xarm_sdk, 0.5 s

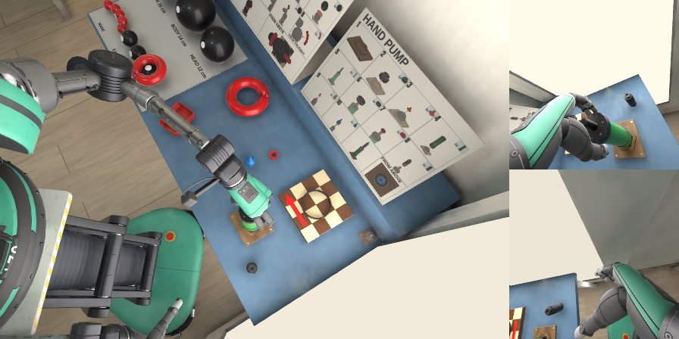R 321 -114 941, 52 55 -65, 21 -82 -53, 96, tips 15 -12 123, 21 106 124, 4 106 125, -13 107 122, -28 104 102. L 446 161 943, -1 0 -100, -81 59 1, 63, tips 15 -7 124, 24 -86 125, 6 -85 125, -10 -39 64, -21 -39 57. Camera 474 12 1759, -3 30 -95, 100 10 0
right.set_servo_cartesian([321.5, -114.4, 940.9, -141.2, -33.1, -9.2])
right.set_gripper_position(850)
right.move_thumb(15.0, -12.0, 123.1)
right.move_index(21.1, 105.7, 124.2)
right.move_middle(4.0, 106.3, 125.3)
right.move_ring(-12.5, 106.7, 121.6)
right.move_little(-28.1, 104.4, 102.2)
left.set_servo_cartesian([446.2, 161.2, 942.8, 179.7, -0.5, -125.9])
left.set_gripper_position(559)
left.move_thumb(14.8, -7.4, 124.5)
left.move_index(23.5, -85.6, 125.5)
left.move_middle(5.8, -85.4, 125.3)
left.move_ring(-9.7, -39.4, 63.8)
left.move_little(-21.0, -39.0, 56.8)

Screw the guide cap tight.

right.set_servo_cartesian([321.6, -114.5, 940.8, -141.2, -33.1, -9.2])
right.move_thumb(14.9, -12.0, 123.1)
left.set_servo_cartesian([448.8, 161.7, 942.6, 179.8, 0.2, -68.4])
left.set_gripper_position(560)
left.move_thumb(15.0, -7.1, 124.5)
left.move_index(23.5, -85.8, 125.5)
left.move_middle(5.8, -85.6, 125.3)
left.move_ring(-9.7, -40.2, 66.0)
left.move_little(-20.8, -38.7, 59.3)
